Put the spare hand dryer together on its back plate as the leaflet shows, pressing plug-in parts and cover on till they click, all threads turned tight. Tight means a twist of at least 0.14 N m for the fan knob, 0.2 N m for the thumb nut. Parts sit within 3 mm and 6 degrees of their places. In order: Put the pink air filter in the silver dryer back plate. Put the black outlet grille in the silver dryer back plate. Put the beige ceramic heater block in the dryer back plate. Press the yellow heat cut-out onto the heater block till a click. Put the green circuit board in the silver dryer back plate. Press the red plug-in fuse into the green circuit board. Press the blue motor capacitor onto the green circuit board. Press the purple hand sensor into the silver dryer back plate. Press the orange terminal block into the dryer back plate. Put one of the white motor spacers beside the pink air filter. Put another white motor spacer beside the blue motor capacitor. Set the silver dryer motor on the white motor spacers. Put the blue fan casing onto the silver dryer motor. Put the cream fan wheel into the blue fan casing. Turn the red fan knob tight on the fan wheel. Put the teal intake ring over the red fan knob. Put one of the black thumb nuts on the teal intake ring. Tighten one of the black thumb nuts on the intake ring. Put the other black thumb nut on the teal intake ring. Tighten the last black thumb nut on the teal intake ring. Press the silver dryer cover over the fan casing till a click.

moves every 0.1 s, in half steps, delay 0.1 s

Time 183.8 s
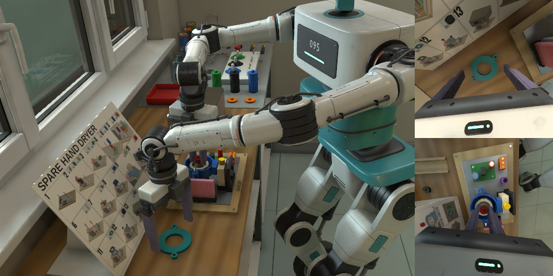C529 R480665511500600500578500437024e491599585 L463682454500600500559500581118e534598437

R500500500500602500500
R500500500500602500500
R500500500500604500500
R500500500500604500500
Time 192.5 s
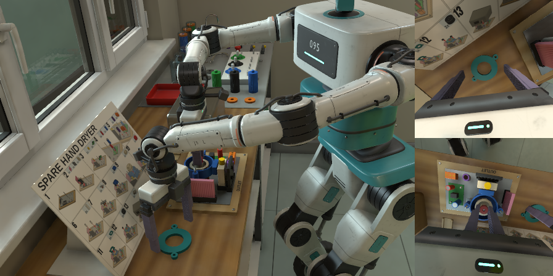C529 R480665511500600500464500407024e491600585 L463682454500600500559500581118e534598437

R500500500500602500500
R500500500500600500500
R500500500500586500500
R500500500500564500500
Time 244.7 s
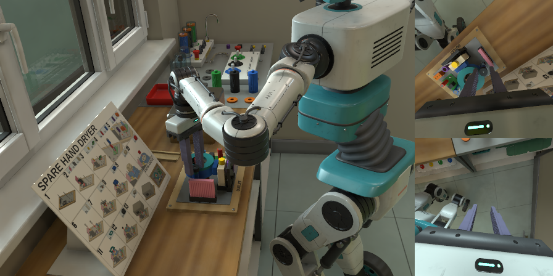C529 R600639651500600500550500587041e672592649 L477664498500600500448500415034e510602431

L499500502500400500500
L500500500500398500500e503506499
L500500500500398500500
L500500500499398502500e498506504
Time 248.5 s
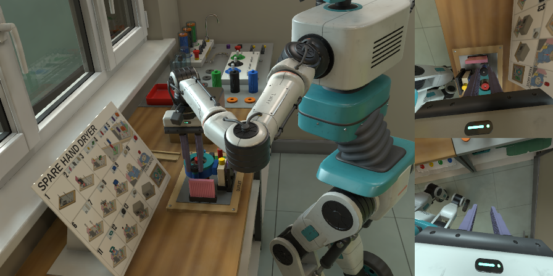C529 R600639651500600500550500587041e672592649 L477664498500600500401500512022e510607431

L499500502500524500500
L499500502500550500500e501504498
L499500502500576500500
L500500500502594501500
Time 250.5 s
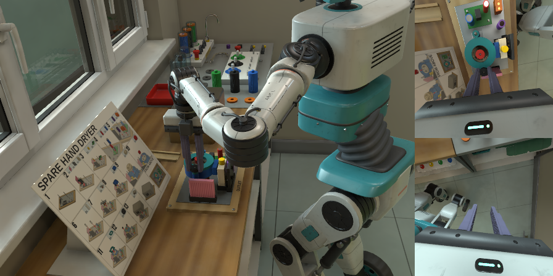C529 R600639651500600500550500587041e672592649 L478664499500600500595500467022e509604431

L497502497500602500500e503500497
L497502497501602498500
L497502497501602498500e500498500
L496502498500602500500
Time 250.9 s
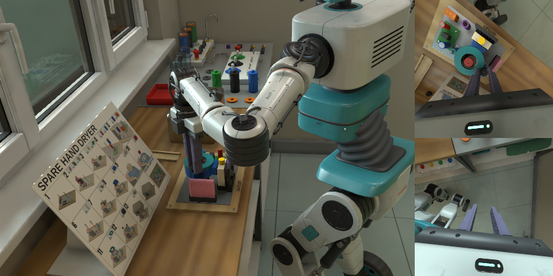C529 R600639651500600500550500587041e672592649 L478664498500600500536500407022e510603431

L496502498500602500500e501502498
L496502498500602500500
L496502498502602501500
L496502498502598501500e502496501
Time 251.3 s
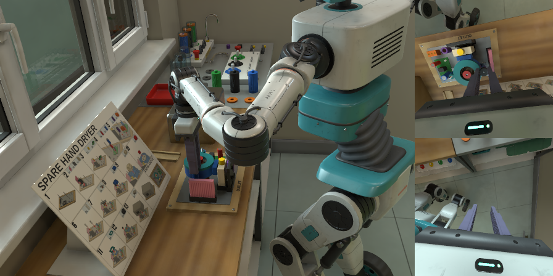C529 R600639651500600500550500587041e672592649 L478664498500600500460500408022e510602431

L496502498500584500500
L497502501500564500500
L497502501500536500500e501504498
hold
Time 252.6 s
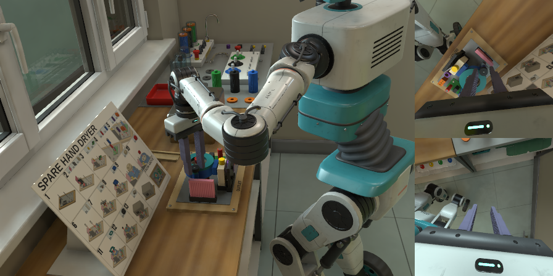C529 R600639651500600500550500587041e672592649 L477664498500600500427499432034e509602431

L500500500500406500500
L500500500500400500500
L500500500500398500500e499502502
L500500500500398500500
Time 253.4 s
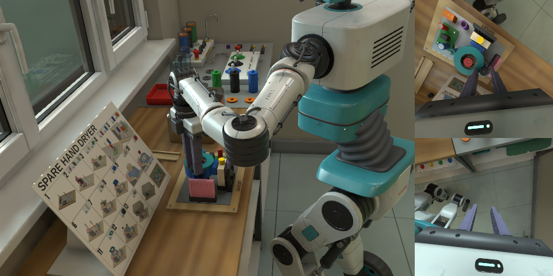C529 R600639651500600500550500587041e672592649 L477664498500600500565500424034e509604431

L500500500499398502500
L501500498498398499500e500504500
L500500500500398500500
L500500500500398500500e502506501
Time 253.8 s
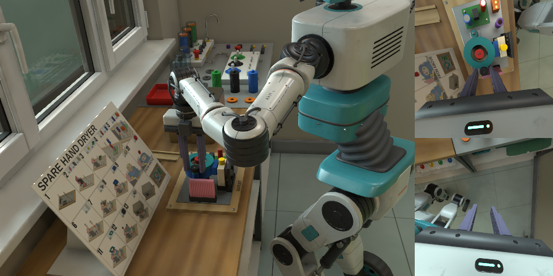C529 R600639651500600500550500587041e672592649 L477664498500600500600500491034e510604431

L500500500500398500500
L500500500500398500500e498502504
L500500500498398499500
L500500500500398500500e498504504
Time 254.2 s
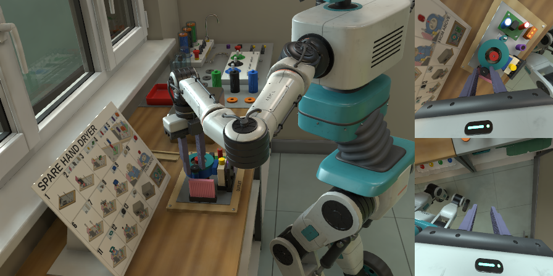C529 R600639651500600500550500587041e672592649 L477664498500600500577500564034e510605431

L500500500500398500500
L500500500500400500500e502508501
L500500500500400500500
L500500500500398500500e502506501
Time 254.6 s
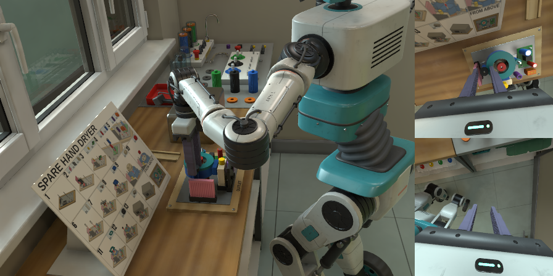C529 R600639651500600500550500587041e672592649 L477664498500600500511500599034e510606431

L502500501500400500500
L500500500500416500500
L500500500500436500500e498504504
L499500502500464500500
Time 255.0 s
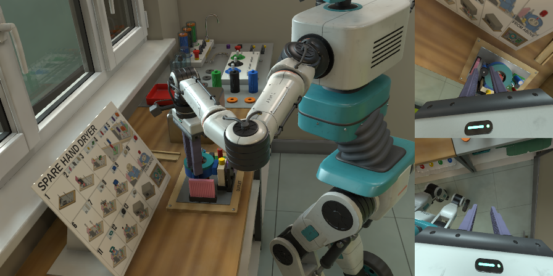C529 R600639651500600500550500587041e672592649 L477664498500600500446500584034e510606431

L500500500
hold
L500500500500502500480
L500500500
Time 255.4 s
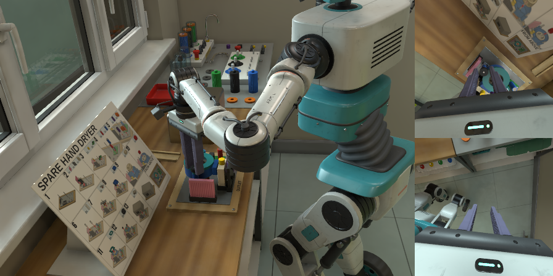C529 R600639651500600500550500587041e672592649 L477664498500600500438500578034e510607431

L500500500500500500500
hold
hold
hold
L500500500500504500500
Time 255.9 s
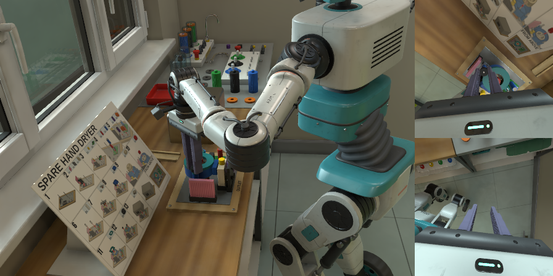C529 R600639651500600500550500587041e672592649 L477664498500600500438500578022e510607431

L500500500500524500500
L500500500500550500500
L500500500500576500500e500500500
L500500500500594500500
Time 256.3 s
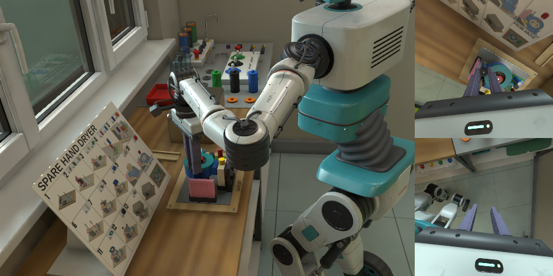C529 R600639651500600500550500587041e672592649 L477664498500600500469500595022e510606431

L500500500500600500500e501500498
L500500500501602498500
L501500498501602498500
L501500498500602500500e501500498
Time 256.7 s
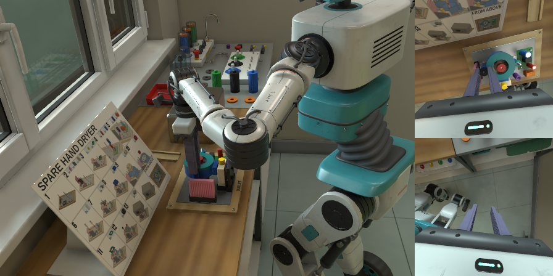C529 R600639651500600500550500587041e672592649 L477664498500600500544500590022e510605431

L501500498500602500500
L501500498503602499500
L501500498503602499500e505500498
L499500497500602500500
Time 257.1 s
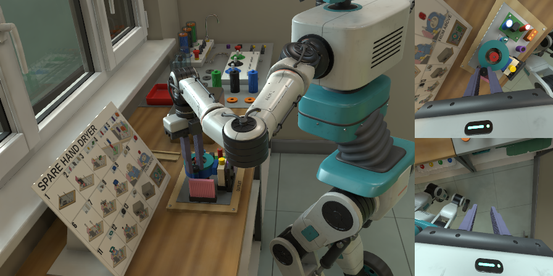C529 R600639651500600500550500587041e672592649 L477664499500600500594500533022e510604431

L499500497500602500500e500500500
L499500497500602500500
L499500497500602500500e499500502
L499500497500602500500
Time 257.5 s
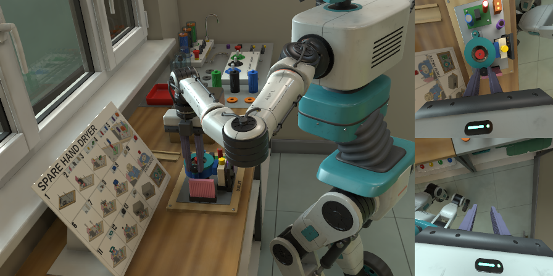C529 R600639651500600500550500587041e672592649 L478664499500600500591500458022e509604431

L497500497500602500500e500498500
L497500497500600500500
L497500497500586500500
L496500498500566500500e501500498
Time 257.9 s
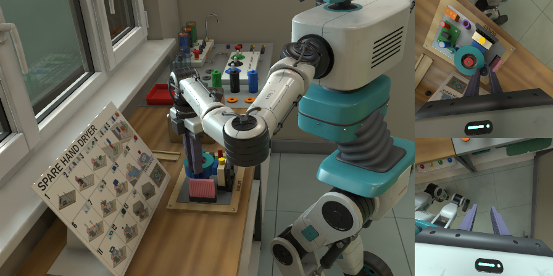C529 R600639651500600500550500587041e672592649 L478664498500600500541500409022e510603431

L498500499500540500500
hold
hold
L498500499499504502512
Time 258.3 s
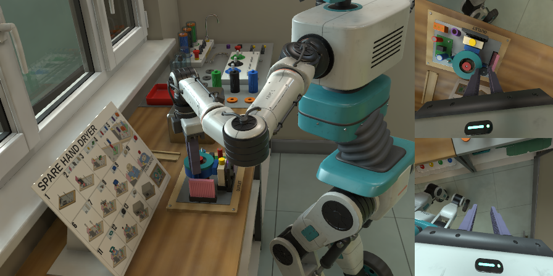C529 R600639651500600500550500587041e672592649 L477664498500600500527500404023e510603431

hold
hold
hold
hold
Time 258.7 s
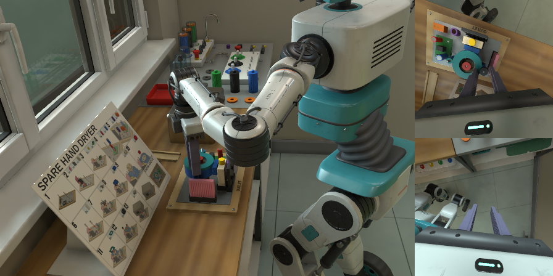C529 R600639651500600500550500587041e672592649 L477664498500600500525500403035e510603431

hold
L500498500
L500490500
L500480500
L497464503500492500500
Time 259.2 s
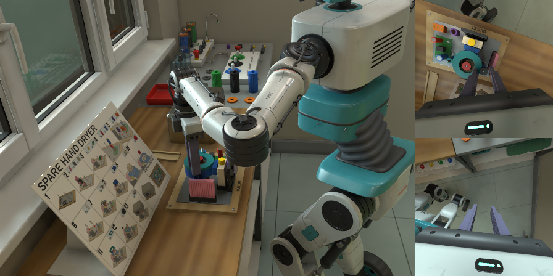C529 R600639651500600500550500587041e672592649 L477662498499600500525500403035e509603431

L491452507500482500500
L480454515498460499500
L467462525497438501510e453482528
L459468530497426501500e449480532
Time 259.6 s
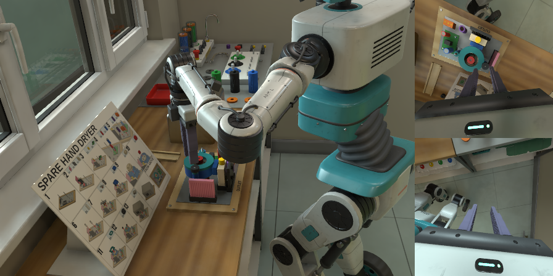C529 R600639651500600500550500587041e672592649 L474653501499600499546500411035e502600435

L456472531497420501500e450474535
L458472532497416501500
L458470532497416503500
L456472531498416505500
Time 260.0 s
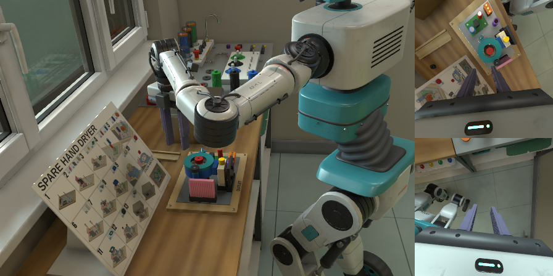C529 R600639651500600500550500587041e672592649 L466647507500600497585499447045e494596441

L455474533498416505500
L455472533498416504500
L458472532498418504500
L458472532499418506500
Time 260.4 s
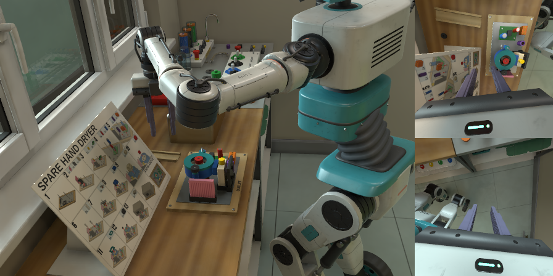C529 R600639651500600500550500587041e672592649 L456641514499600495600501508045e486589450

L456472531499416508500
L456472531497416507500e476468544
L455472533499418506500
L455468533499418508500
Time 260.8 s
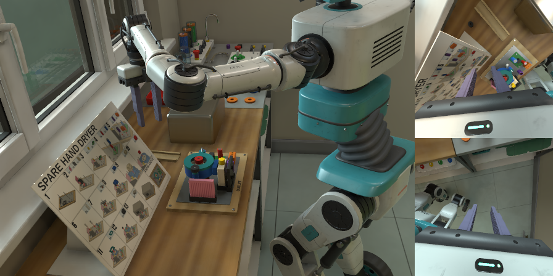C529 R600639651500600500550500587041e672592649 L445634522499600493570506571045e478582462

L458472532499416508500
L458472532499416508500
L456472531500418509500
L455472533500418511500
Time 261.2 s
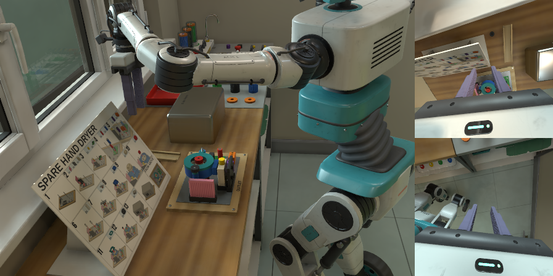C529 R600639651500600500550500587041e672592650 L436627529498600491513509599045e474577473

L455472533500418511500e489474556
L455474533500418511500e491472560
L456480531500418511500e492478562
L459494530500422511500e494488559
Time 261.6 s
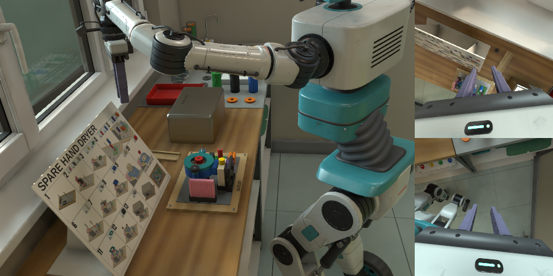C529 R600639651500600500550500587041e672592649 L426621536497599490452508587045e472571487

L462512527500428511500e495496552
L468544523500440509500
L475574517499454506500
L479594513499464506500
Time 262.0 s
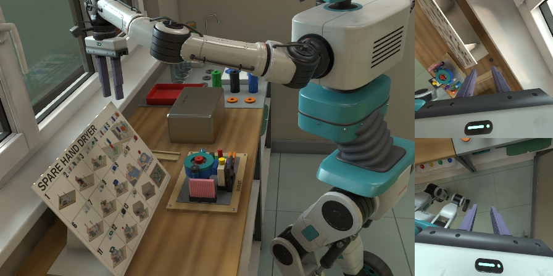C529 R600639651500600500550500587041e672592649 L418627542497599488415504553045e471574497

L484600512501470507500
L487600510502474505500
L487596510500476504500e495534515
L491584507501484503500e495526515
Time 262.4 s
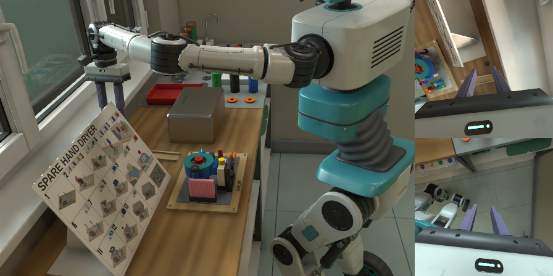C529 R600639651500600500550500587041e672592649 L415649544496599487405501532045e469583499

L494570504501492503500
L497562501
L499558502
L499556502500500500500
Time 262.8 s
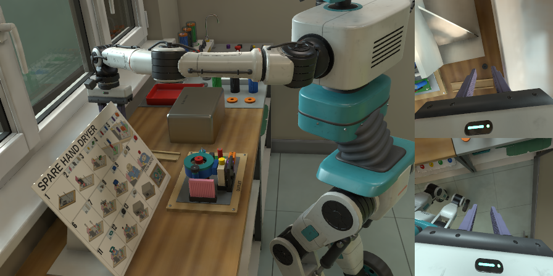C529 R600639651500600500550500587041e672592649 L414665545496599487404500526045e469589501

L500554500
L501554498
L500550500
L500536500
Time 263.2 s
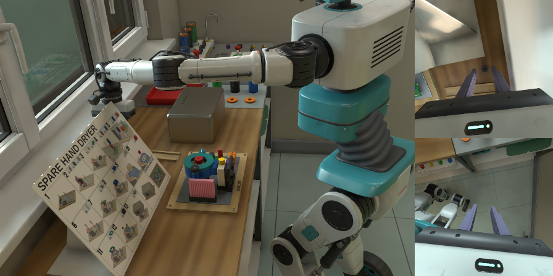C529 R600639651500600500550500587041e672592649 L414677545496599486403500526045e469594503

L500522500
L500510500
hold
hold
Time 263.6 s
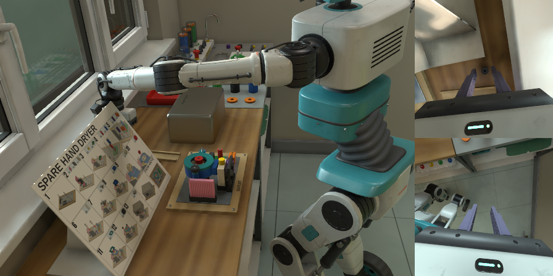C529 R600639651500600500550500587041e672592649 L414681545496599486403500526045e469596503

L499506502
L497512501
L497520501
L498524499
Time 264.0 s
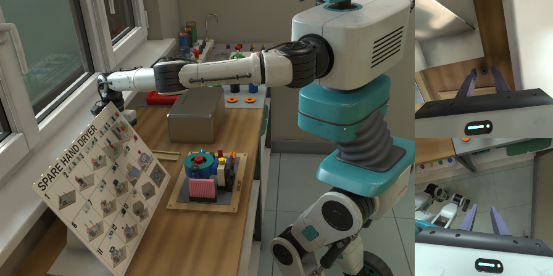C529 R600639651500600500550500587041e672592649 L413684545496599487403500526045e469597505

L500522500
L500516500
L500510500
hold
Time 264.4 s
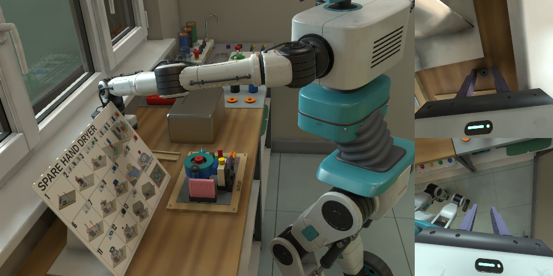C529 R600639651500600500550500587041e672592649 L413687545496599487403499526045e469599505

hold
L501502498501500498470
hold
hold
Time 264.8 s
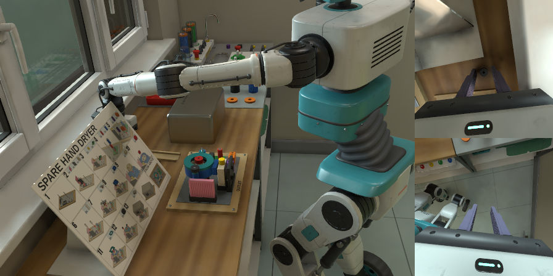C529 R600639651500600500550500587041e672592649 L413688545496599488404499526039e469599505

hold
hold
hold
L500502500498500499492
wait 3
L503492499
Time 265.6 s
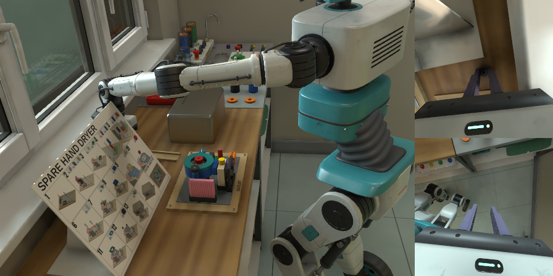C529 R600639651500600500550500587041e672592649 L413688545496599487404499526022e469599505

L502478501e501480498
L499458502
L500442500
L505430498
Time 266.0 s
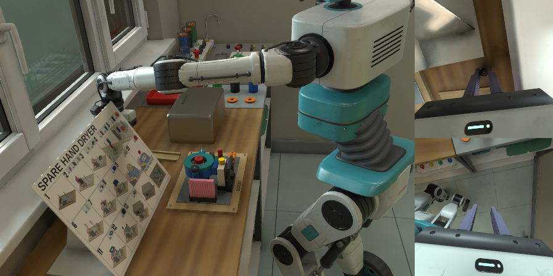C529 R600639651500600500550500587041e673592649 L413679545496599487404500526022e469594504

L512420497
L525414493
L535414489500502500500
L554434482501506498500e507464440
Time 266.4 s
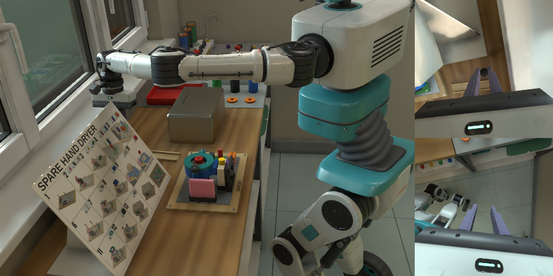C529 R600639651500600500550500587041e673592649 L418661544495599487404499527022e469586494

L571460477499506497500
L589484471499506497500
L599498469499508497500
L601504468499508497500
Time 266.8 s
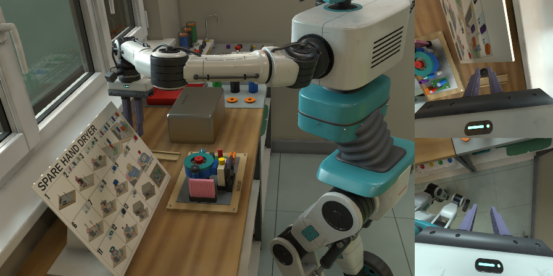C529 R600639651500600500550500587041e672592649 L436656538494599487405499533022e472583478

L601504468499508497500
L601504468501508498500
L603506469499508497500e521506446
L603506469500508496500
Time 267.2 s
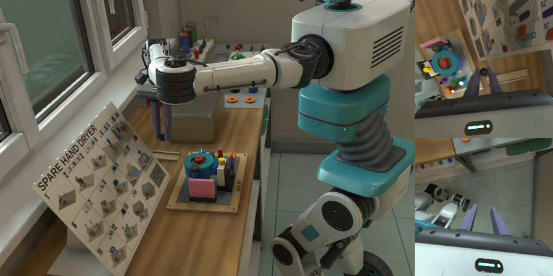C529 R600639651500600500550500587041e672592649 L459656531493599488408498539022e476586465

L601506470500508496500
L592508470499508497500
L579510473499506497500
L553512484499504497500
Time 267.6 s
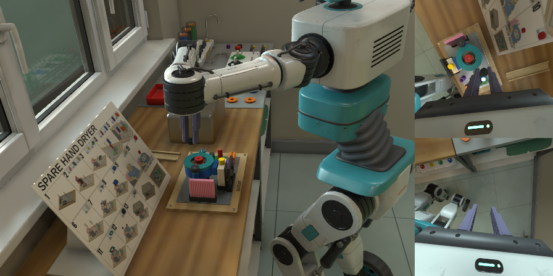C529 R600639651500600500550500587041e673592649 L478657524493599488410499544022e481588457

L527512492
L512508499
hold
L500500500
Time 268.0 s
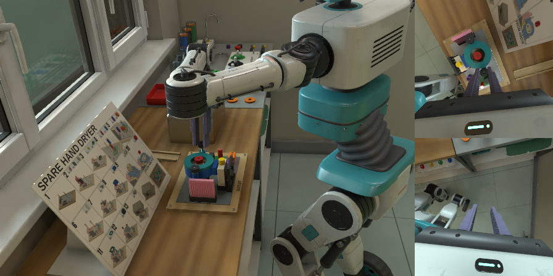C529 R600639651500600500550500587041e673592649 L482659523494599488410500545022e481589456

hold
L500500500500502500500
L498506499502506501500
L498510499502510501500
L498512499500512500500
